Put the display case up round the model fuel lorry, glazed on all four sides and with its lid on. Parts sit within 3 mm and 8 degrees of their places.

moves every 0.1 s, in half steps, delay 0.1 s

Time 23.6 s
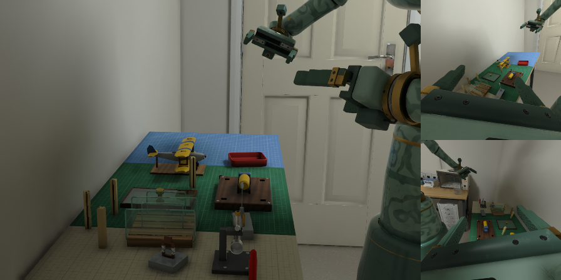C514 R538530591473514405410461520110e595476609 L543534449443509581576543549110e617482439

hold
R496502501500504498500
R491504505501510494500
R483506507502518488500
R476510510501526482500
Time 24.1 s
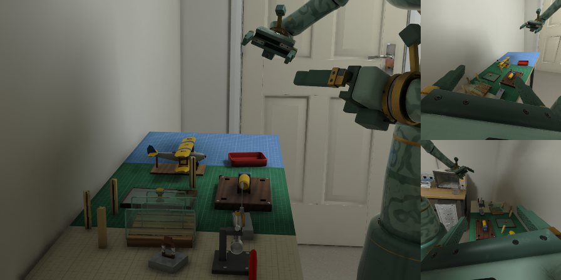C514 R536531592467516407410465526110e597476608 L543534449443509581576543549110e617482439

R473512514501530480500
R471514515501532480500
R471514515503532480500
R471514515503532480500
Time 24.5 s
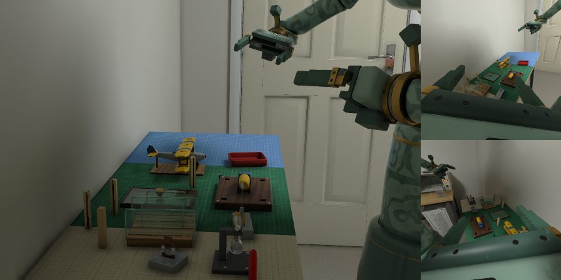C514 R530534595452522415413477543110e601478606 L543534449443509581576543549110e617482439

R473514514501532480500
R471514515502534478500
R473514516504534478500
R473514518503532480500
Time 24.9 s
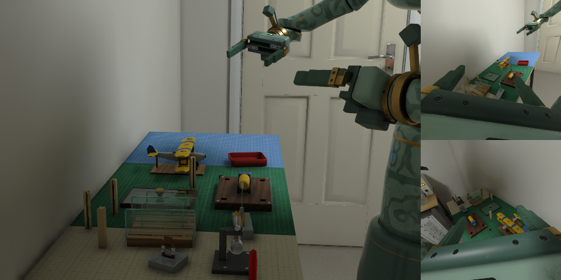C514 R524537598438533429423489563110e607480602 L543534449443509581576543549110e617482439

R473514516501532480500
R475514516501532480500
R475514516503532480500e510506475
R475514518503532480500e506506477
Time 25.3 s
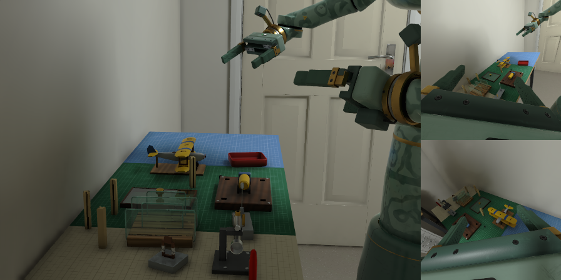C514 R518541602428546448441500581110e611482597 L543534449443509581576543549110e617482439

R475514518503532480500e503506480
R477514516502532478500
R477514516501532480500
R477514516503532480500
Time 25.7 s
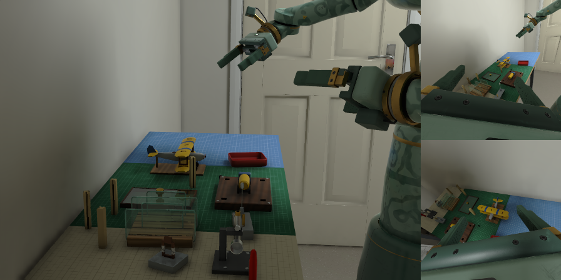C514 R513543605426556464459505591110e612482595 L543534449443509581576543549110e617483439

R477514516503532480500
R478514519504532478500
R479514517502532478500
R479512517502532478500
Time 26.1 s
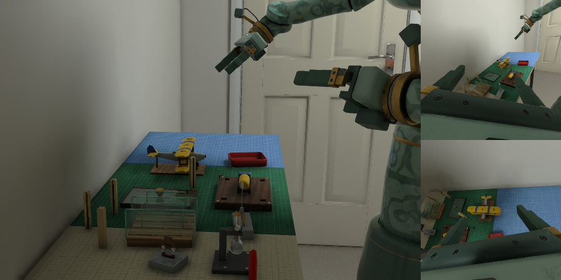C514 R508547609430570484486508599110e607483590 L543534449443509581576543549110e617483439

R478514519504532478500
R480514519504532478500e443498443
R480514519503532480500e431492433
R481514517504532478500e422484434
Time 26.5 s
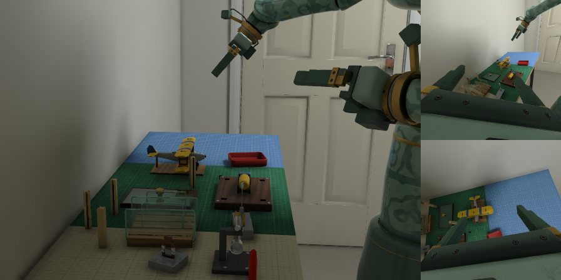C514 R504550613439580501510507599110e596483579 L543534449443509581576543549110e617482439

R483514515504532478500e420478445
R485514516502532478500e422472460
R487512514501528482500e433472474
R490508510502520486500e446476482
